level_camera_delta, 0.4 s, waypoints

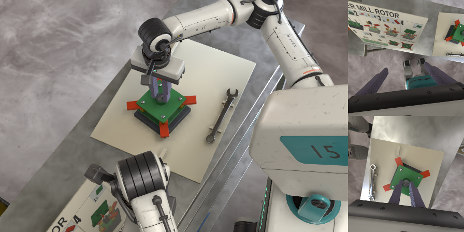R -67 1103 681, 0 100 0, -92 0 40, 25. L -64 874 246, 0 100 0, 23 0 97, 128. Base. Camera 1221, -2 87 49, 100 3 0

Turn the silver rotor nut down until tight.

R500500500500392501500 B500500500
